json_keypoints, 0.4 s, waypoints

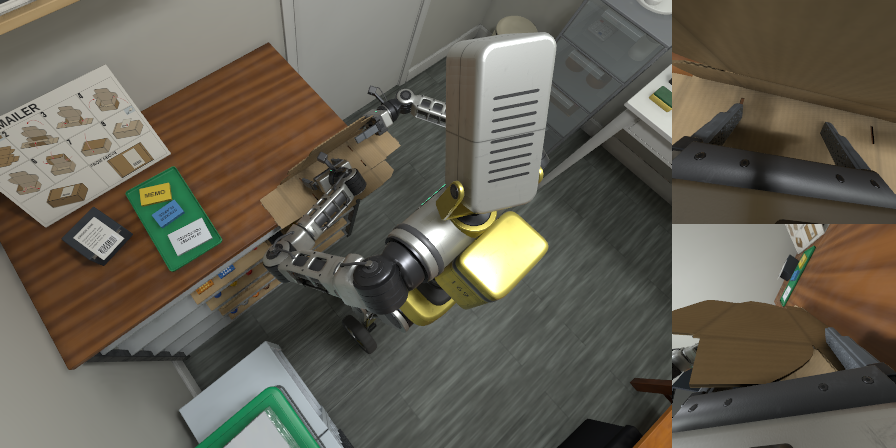R 452 -101 956, 11 98 -14, 65 -18 -74, 110. L 453 28 878, 69 -3 -72, -4 -100 0, 109. Base. Camera 27 400 1921, 23 -26 -94, -66 -75 5
{"right": {"points": [438.8, -219.5, 972.1, 409.5, -90.0, 1003.7, 494.0, -112.8, 907.5]}, "left": {"points": [370.2, 31.1, 964.7, 450.6, -36.9, 878.1, 456.2, 92.4, 878.4]}, "base": [0.0, 0.0, 0.000]}

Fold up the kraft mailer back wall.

{"right": {"points": [427.6, -219.3, 966.4, 393.8, -90.1, 994.1, 485.9, -112.3, 905.1]}, "left": {"points": [371.5, 30.1, 957.2, 451.4, -35.2, 868.0, 455.4, 94.6, 871.1]}, "base": [-0.4, -0.1, 0.001]}
